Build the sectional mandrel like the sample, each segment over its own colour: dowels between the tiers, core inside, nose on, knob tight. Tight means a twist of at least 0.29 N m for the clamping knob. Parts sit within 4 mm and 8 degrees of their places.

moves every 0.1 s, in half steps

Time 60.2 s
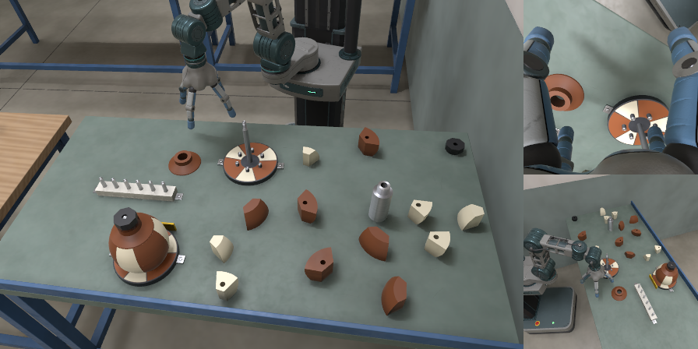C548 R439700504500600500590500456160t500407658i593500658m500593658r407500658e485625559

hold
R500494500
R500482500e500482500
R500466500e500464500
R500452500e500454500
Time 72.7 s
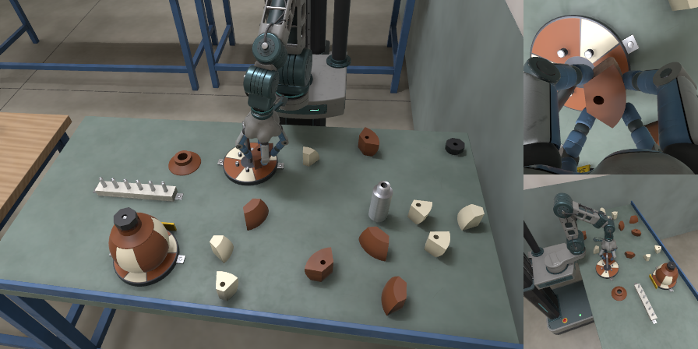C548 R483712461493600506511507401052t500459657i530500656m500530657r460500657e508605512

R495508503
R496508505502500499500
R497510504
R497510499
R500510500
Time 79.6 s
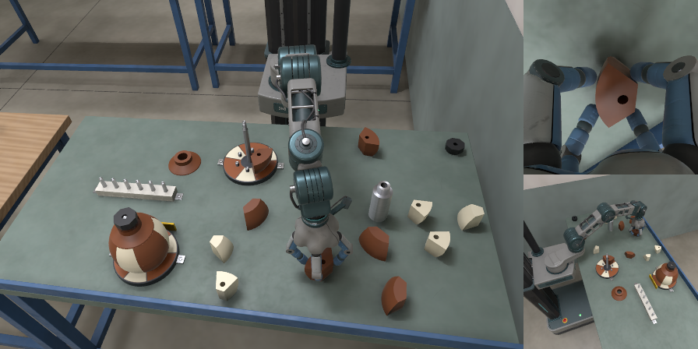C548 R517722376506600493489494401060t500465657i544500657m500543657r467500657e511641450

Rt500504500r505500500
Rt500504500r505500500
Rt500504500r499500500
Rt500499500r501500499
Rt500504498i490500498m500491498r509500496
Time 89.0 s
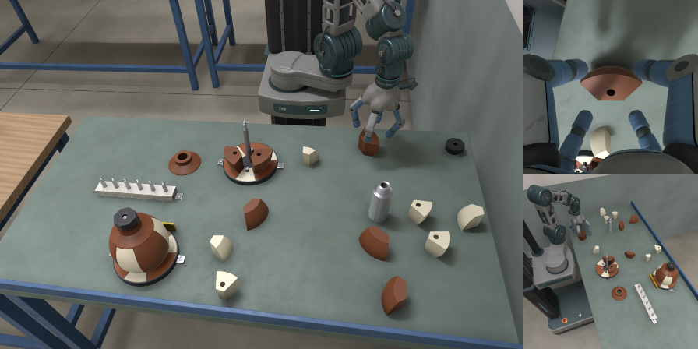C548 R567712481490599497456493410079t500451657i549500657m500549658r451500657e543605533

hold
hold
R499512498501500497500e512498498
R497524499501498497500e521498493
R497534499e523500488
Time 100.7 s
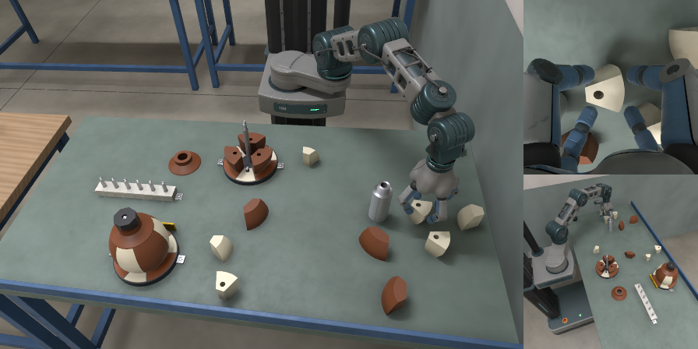C548 R589719410500600500519500402059t500461658i539500657m500539658r461500658e563636475

hold
hold
Rt500506500i495500500m500495500r506500500
hold
Rt500506500i495500500m500495500
Rt500506500i495500500m500495500r506500500
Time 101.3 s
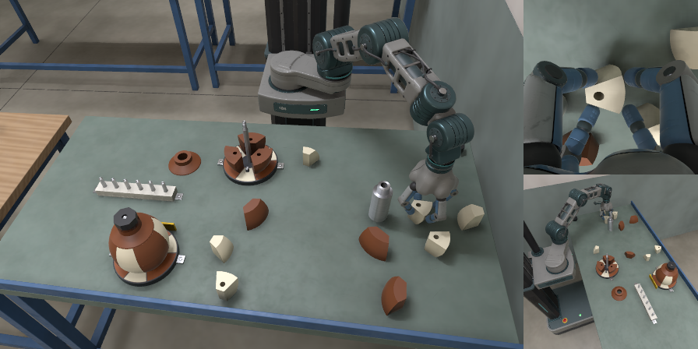C548 R589720410500600500519500402049t500466658i535500657m500535658r466500658e563636475

R500500500t500506500i495500500m500495500r506500500
Rt500502499i495500500m500495500
Rt500504498i495500498m500495498r505500498
Rt500509496i488500495m500488495r512500495
Rt500514494i482500492m500482492r519500491
hold
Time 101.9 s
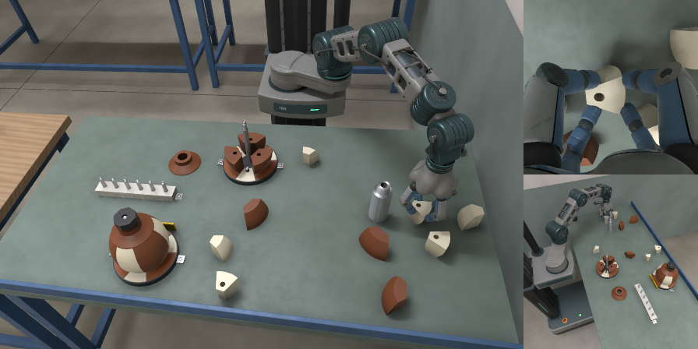C548 R589720410500600500519500402042t500470657i531500657m500531657r470500658e563637475

Rm500483493
hold
hold
R500482500
R498464501
R496446500500502500500
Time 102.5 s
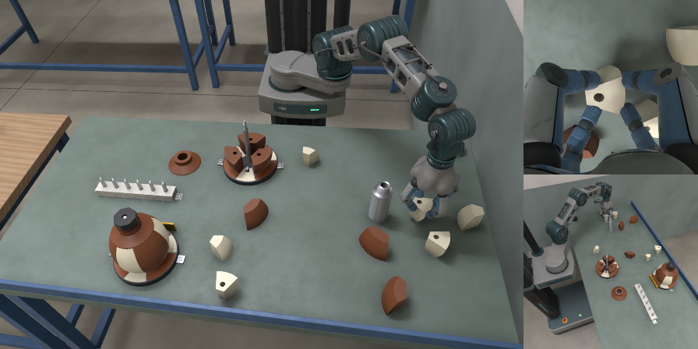C548 R588715410500600500519500402042t500470657i530500657m500530657r470500657e562635476

R494432501
R486414503500506500500
R474402507500512500500
R458398511500518500500
R445404516501520502500
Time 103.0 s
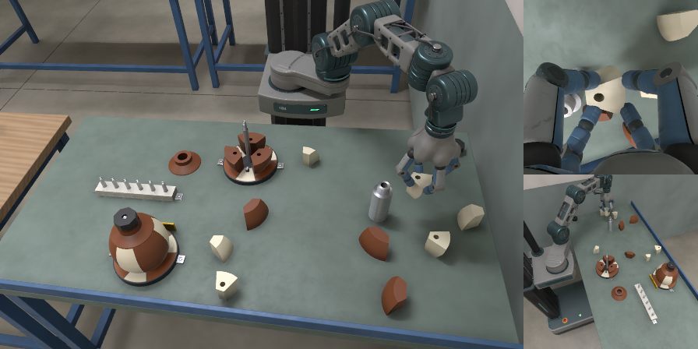C548 R582691412500600499508499400042t500470657i530500657m500530657r470500657e558627480

R426414519503524501500e469468526
R414428521502528499500
R402444525500530500500
R394460527501530502500
R391474529503530501500
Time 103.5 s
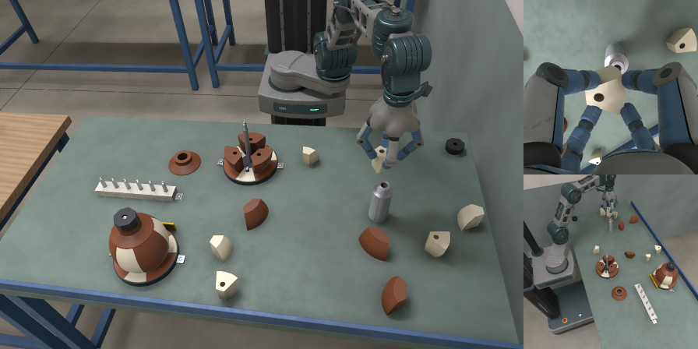C548 R557675419500600499483499402042t500470657i530500657m500530657r470500657e548617489

R389486530503530501500
R387496531500530500500
R387502531500530500500
R388508533501530502500e472490524
R387514531503530501500e474496519
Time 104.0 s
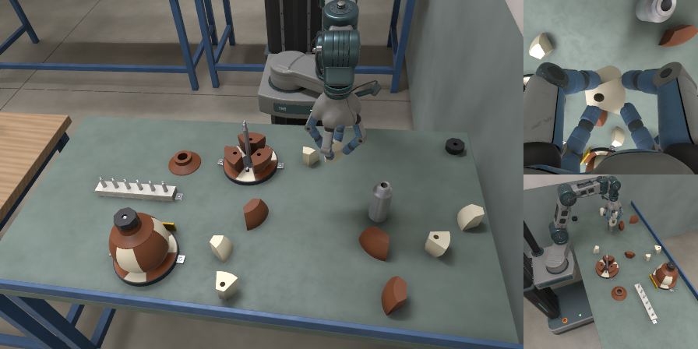C548 R527675427500600500456500410042t500470657i530500657m500530657r470500657e538611498

R390518532500528500500
R391524534500528500500
R391528534501528502500t500512496i484499494m499483493r519499492
R395530534501526502500
R396536535501526502500
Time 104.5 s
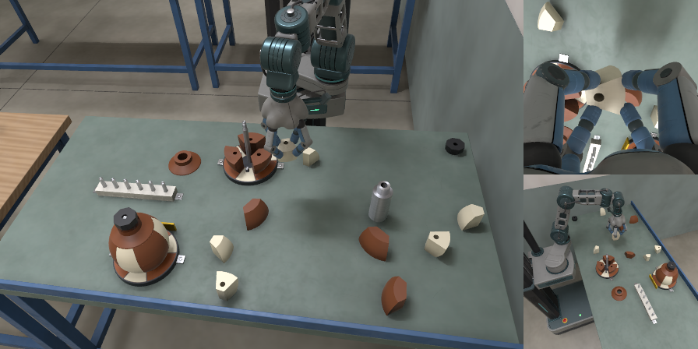C548 R498683436500600500435500424042t500470657i530500657m500530657r470500657e530610501

R397540537501526502500
R400546538501526502500
R405552540500524500500
R416560543500518500500i484499493m499483493r519499491
R430564542500514500500i484499493m499483493r519499491
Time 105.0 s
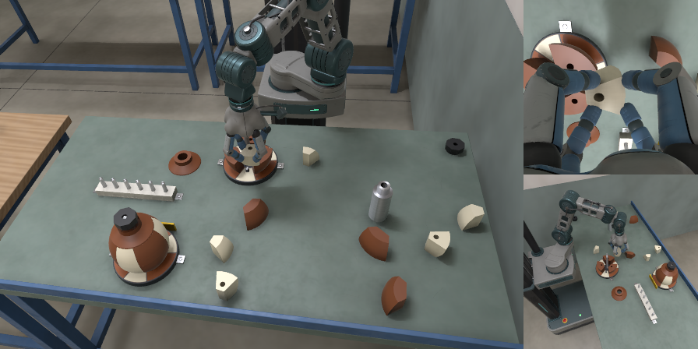C548 R474697447501600500421501439042t500470657i530500657m500530657r470500657e519611500

R455562538i484499493m499483493r519499491e478512498
R474556532i484499494m499484493r519499492e485514501
R493542524i484499494m499484493r519499492
R500530516i484498494m499484494r519498492
R501516506i484498494m499484494r519498492
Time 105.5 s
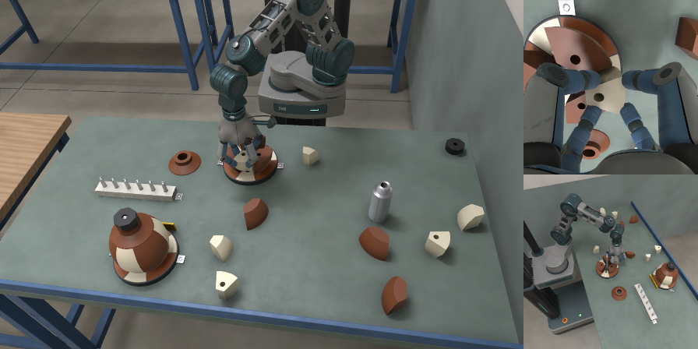C548 R469709454501600500420501441042t500470657i530500657m500530657r470500657e515613500

Ri484498494m498484494r519498492
R500500500i484498494m498484494r519498492
Ri484498494m498484494r519498492
Ri484498494m498484494r519498492
R500502504i484498494m498484494r519498492
R502504508i484498494m498484494r519498492
R503506510i484498494m498484494r519498492
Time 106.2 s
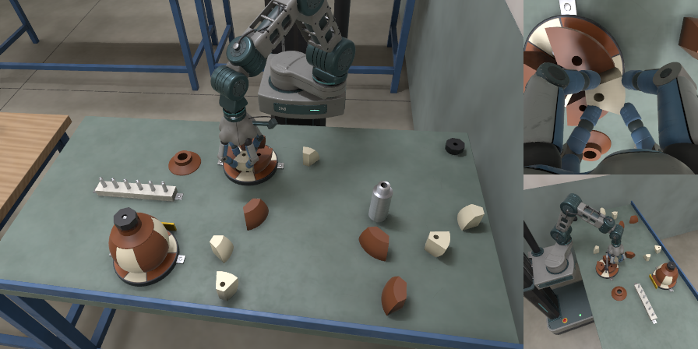C548 R469710455500600500420500441042t500470657i530500657m500530657r470500657e515613500

R505506509i484498493m498484493r519498492
R503508505i484498493m498484493r519498492
R499508503i484498494m498484494r519498492
R498508501i484498494m498484494r519498492
R500508500i484498494m498484494r519498492
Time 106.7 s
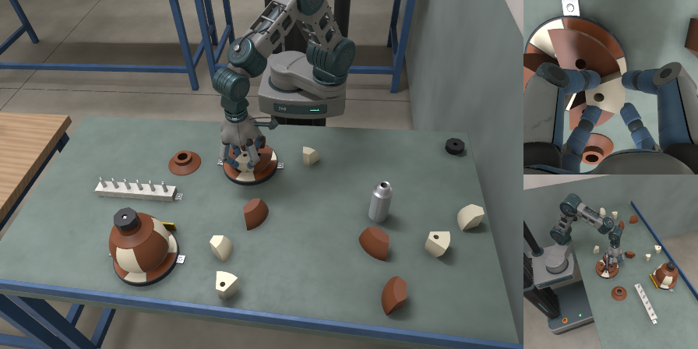C548 R469712456500600500420500441042t500470657i530500657m500530657r470500657e515613500

Ri484498494m498484494r519498492
R500500500i484498494m498484494r519498492
Ri484498494m498484494r519498492
Ri484498494m498484494r519498492
Ri484498494m498484494r519498492
Ri484498494m498484494r519498492
Ri484498494m498484494r519498492
Rt500509497i488498495m498488495r515498494
Rt500503499i496499499m499496499r505499498
R500502500t500499500i501500500m500501500r499500500
Rt500497500i503500500m500503500r497500500
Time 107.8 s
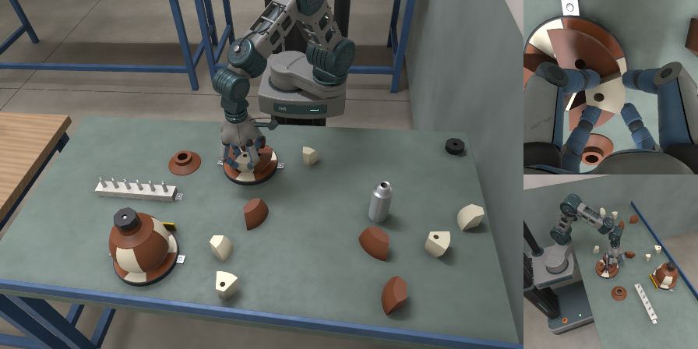C548 R469712456500600500420500441044t500469657i532500657m500532657r468500657e515613500

Rt500496500i504500500m500504500r496500500
hold
Rt500497500r497500500
Rt500497500r497500500
R500500500
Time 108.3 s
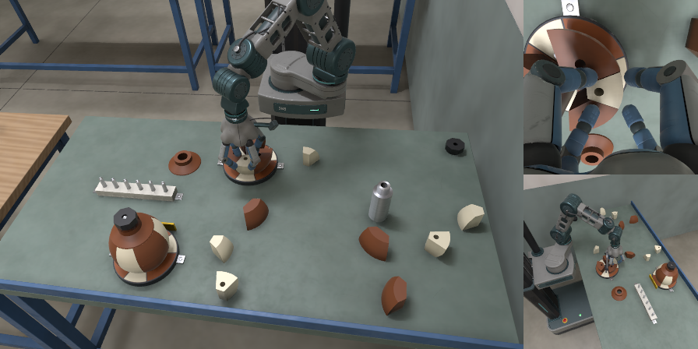C548 R469712456500600500420500441052t500465657i535500657m500535657r465500657e515613500

R499488498
R500476491
R498472471
R494476446501498502500i501500500
R490476423501490502500m500501500
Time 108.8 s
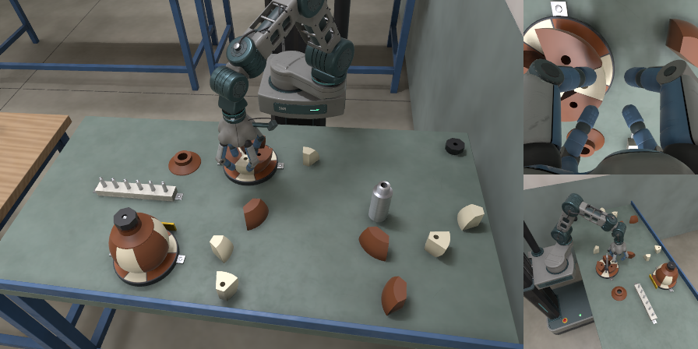C548 R469707448500600501420500439053t500464657i536500657m500535657r464500657e515613498

R489474408500480504500t500497500i503500500m500504500r497500500
R491476398500468504500i503500500
R492482393499462507500
R491486391498458508500m500501500
R491490391496454509500
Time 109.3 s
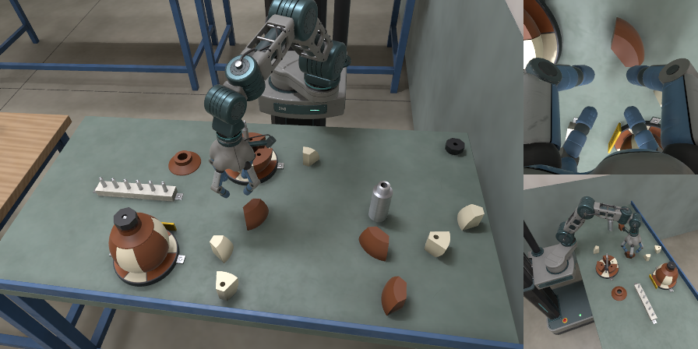C548 R466701420494600500444496417059t500461657i539500657m500539657r461500657e509620481

R490496389496452509500
R490502389496450509500e479544432
R490508389494448510500e481548435
R491512391492446511500e477548437
R489516392491446509500
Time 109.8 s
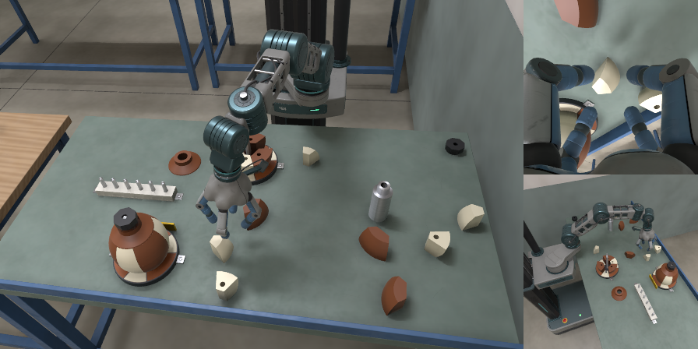C548 R464703391488599492489490401059t500461657i539500657m500539657r461500657e503631463

R489522395490446507500
R490526401489446508500
R491528412488448507500
R492526430490456503500
R490522448492466502500
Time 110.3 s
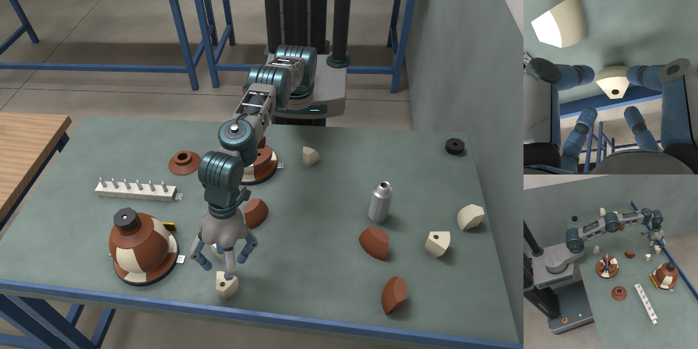C548 R461709368489597480533484407059t500461657i539500657m500539657r461500657e493646450

R494516467492476502500
R498512480494484501500
R500506491
hold
hold
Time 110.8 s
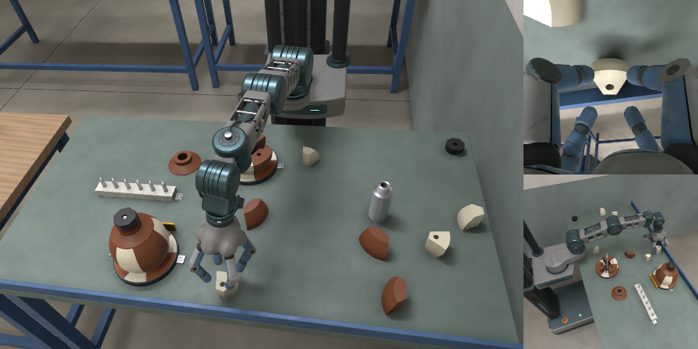C548 R461711364491597476542482411059t500461657i539500657m500539657r461500657e489650449

hold
R497512499500498500500
R496524500500496500500
R496534500
R497536499500498500500
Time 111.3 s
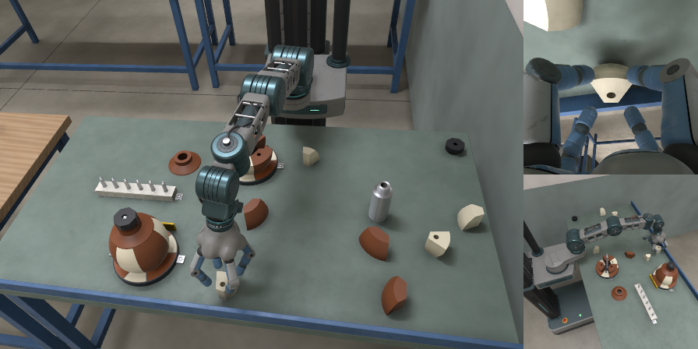C548 R460717364491597476544482412059t500461657i539500657m500539657r461500657e489651449

R500530500
R500522500
hold
R500504500
hold
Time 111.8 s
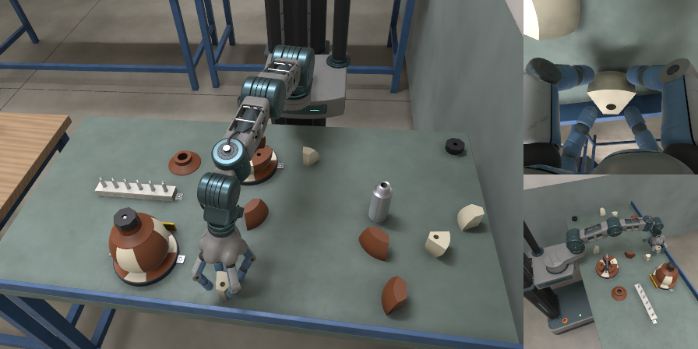C548 R460721364491597476544482412059t500461657i539500657m500539657r461500657e489652448

Rt500504500i495500500m500495500r504500500
hold
Rt500504500
Rt500504500i495500500m500495500r504500500
Rt500504500i496500500m500496500
Rt500504500i495500500m500496500r504500500
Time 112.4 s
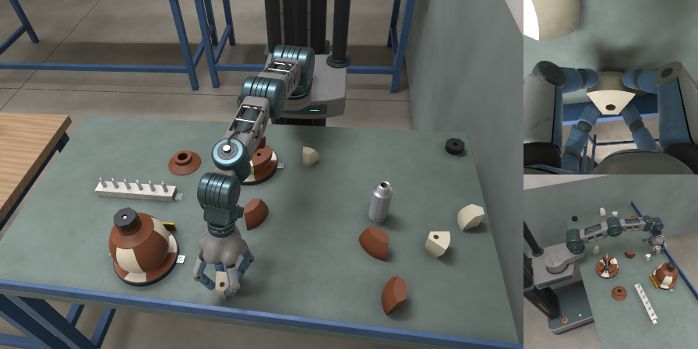C548 R460721364491597476544482412046t500467657i532500658m500532658r467500657e489652448

Rt500501500i495500500m500501500
Rt500499500i501500500m500501500r504500500
Rt500504499i494500498m500493498r505500499
Rt500509497i487500495m500485495r512500496
Rt500513495i480500492m500480492r518500493
Ri482500492
Rt500510496
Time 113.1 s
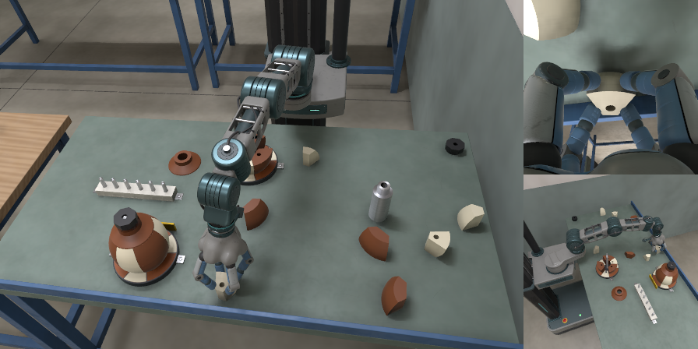C548 R460721364491597476544482412042t500470656i528500657m500531657r469500657e489653448

Ri484500493r517500493
hold
R500496500
R502486504
R503474510500504500500e511484508
R509464529500510500500e527458520
R518458550500516500500e545436537
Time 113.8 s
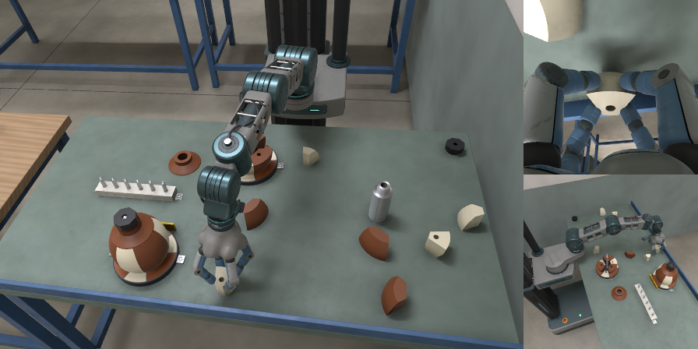C548 R461717367491597476541482411042t500470656i528500657m500531657r469500657e491648451

R526452573500520500500
R530450589500524500500
R531452599502526499500
R532454605503526501500
R534458609503524501500t500509497m499481492r518500492
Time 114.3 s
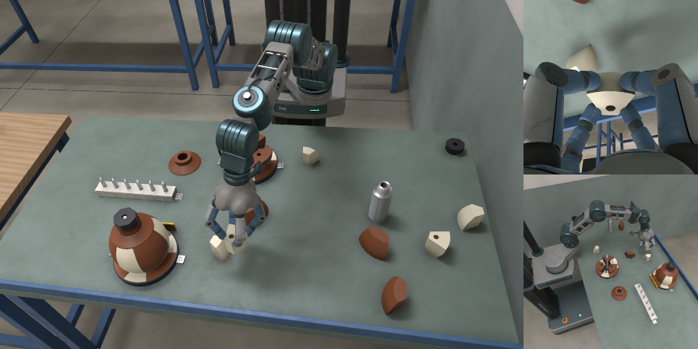C548 R468704390486596477522481404042t500470656i528500657m500531657r469500657e507626469

R535462611503524501500m499481492
R535466611502524499500m499481492
R532470610502524499500i484501493m499481492
R533474612504524500500i484501493m498481492
R534478613504524500500i484501493m498481492
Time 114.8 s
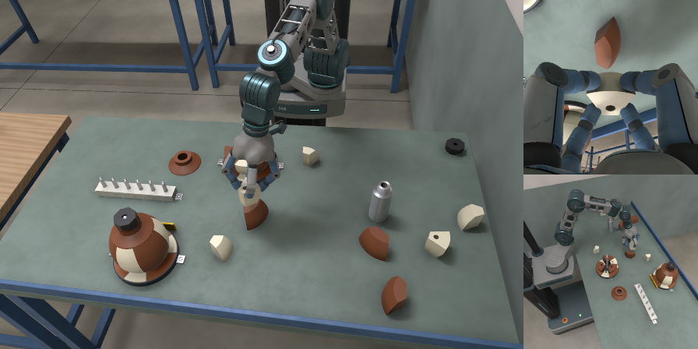C548 R478696419481596481501480402042t500470656i528500657m500531657r469500657e522612493

R534482613502524499500i484501493m498481492
R532486614502524499500i484501493m498481492
R530492615504526500500i484501493m498481492r517501492
R528500615504526500500i484501493m498481492r517501492
R528508615502524499500i484501493m498481492r517501493
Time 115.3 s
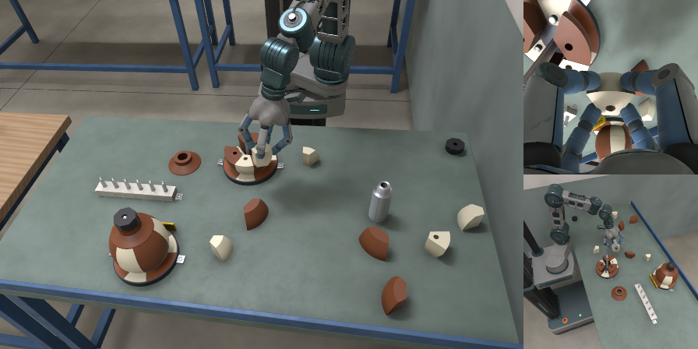C548 R486693450478596486479481404041t500470656i528500657m500531657r469500657e536606517

R525516614502524499500i484501493m498481492r517501493
R517532607502522499500i484501493m498481492r517501493
R507548594503518501500i484501493m498481492r517501493
R496558564503512501500i484501493m498481492r517501493
R486558533i484501493m498481492r517501493
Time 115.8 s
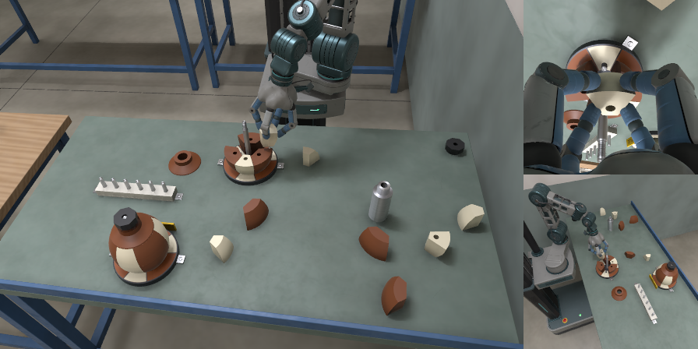C548 R490703475475596489463481409041t500470656i528500657m500531657r469500656e545605531

R482548509i484501493m497481492r517501493
R487532500i484501493m497481492r517501493
R493516499i484501493m497481492r517501493e484502491
Ri484501493m497481492r517501493
R501500502500500500500i484501493m497481492r517501493
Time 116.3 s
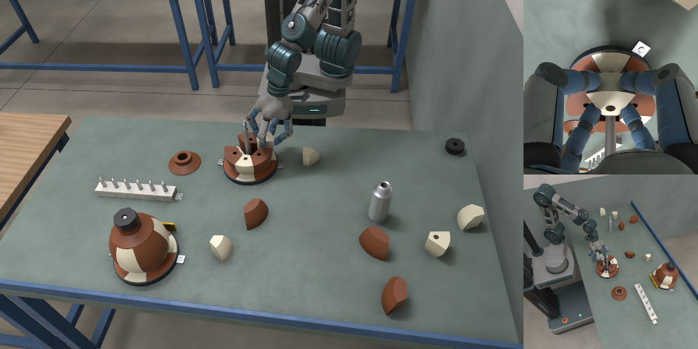C548 R487711477476597490463482409041t500470656i528500657m500531657r469500656e540605527

Ri485501493m497481492r518501493
R499500498i485501494m497481492r518501493
R497502499i485501494m497481492r518501493
R494504497502502499500i485501494m497481492r518501493
R492506493504502498500i485501494m497481492r518501493
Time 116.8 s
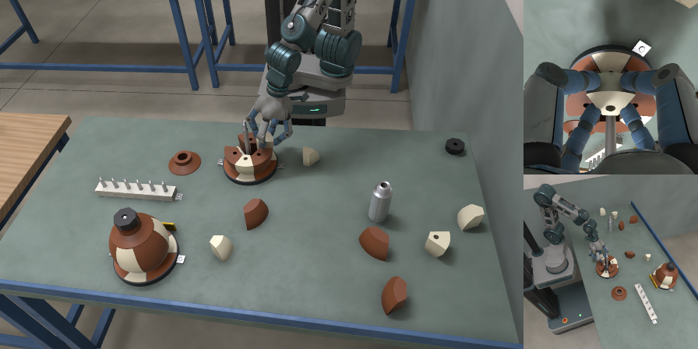C548 R486711476476597491462482409041t500470656i528500657m500531657r469500657e540606526

R493508495504502498500i485501494m497481492r518501493
R495508496502502499500i485501494m497481492r518501493
R499508498i485501494m497481492r518501493
R500506500i485501494m497481492r518501493
R500506500i485501494m497481492r518501493
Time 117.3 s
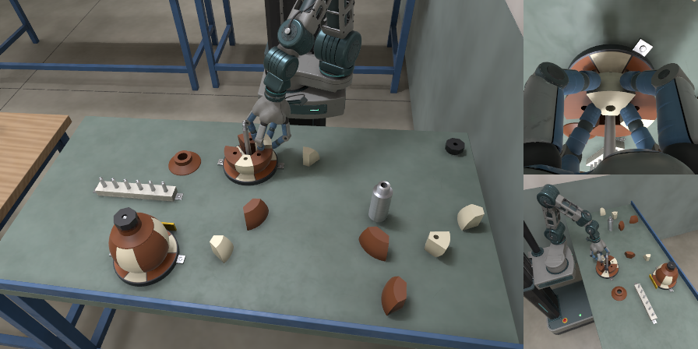C548 R485713475477597493461484409041t500470656i529500657m500531657r469500657e537606523

R500506500i485501494m497481492r518501493
R500504500i485501494m497481492r518501493
Ri485501494m497481493r518501493
R500500500i485501494m497481492r518501492
Ri485501494m497482492r518501492
Ri485501494m496481492r518501492
Ri485501494m496481492r518501493
Ri485501494m496481492r518501493
Ri485501494m496481492r518501493
Rt500504499i492501498m498490497r509501497
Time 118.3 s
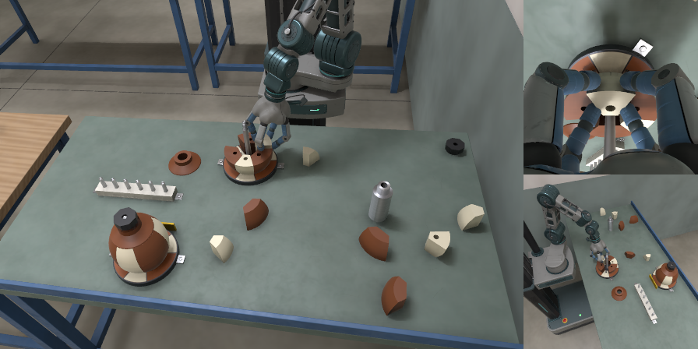C548 R485714475477597493461484409041t500470656i529500657m500530657r469500657e537606523

R500502500t500499500i501500500m500499500r500500499
Rt500498500i502500500m500502500r498500500
Rt500496500i504500500m500504500r497500500
hold
Rt500498500
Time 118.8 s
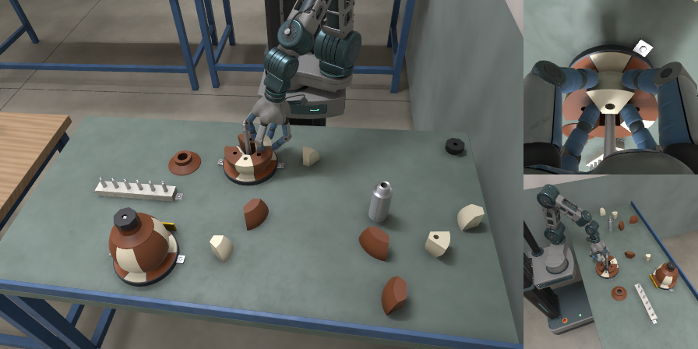C548 R485714475477597493461484409048t500466657i532500657m500533657r466500657e537606523

Rr501500500
Rt500501500r501500500
R500494500m500502501
R500482500
R510470490t500499500i502500500m500502500r499500500
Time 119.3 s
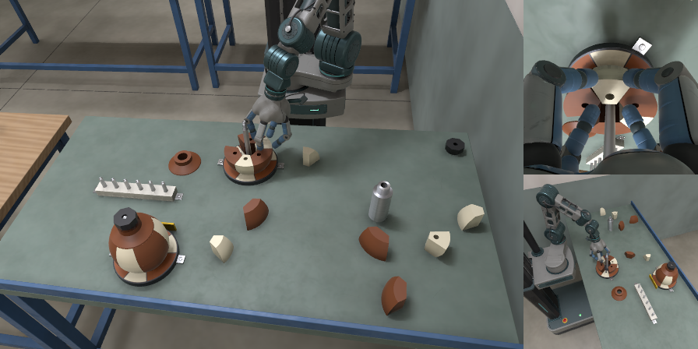C548 R485711475477597493461484409050t500466657i533500657m500535657r466500657e538606523

R528464476t500498501i503500500m500501500
R547460461502498499500r498500501
R562456451503494496500t500498500
R571456441503490494500t500494500i506500500m500505500r494500500
R577458436507486492500i505500500
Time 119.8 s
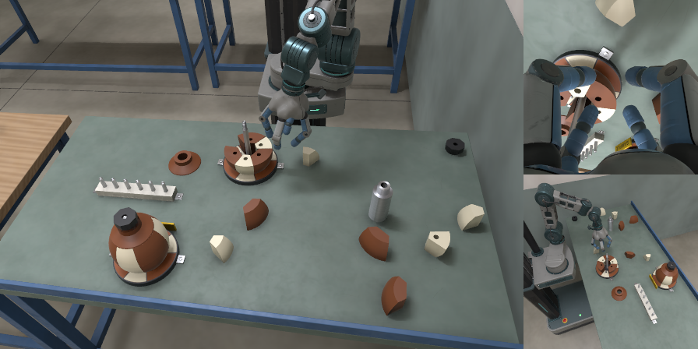C548 R501700463480598494465487407058t500461657i538500658m500538657r462500657e542605526

R581462431506484490500t500496500
R582464429507484487500r498500500
R583468430507484487500
R584474428506484486500
R585480427506484486500
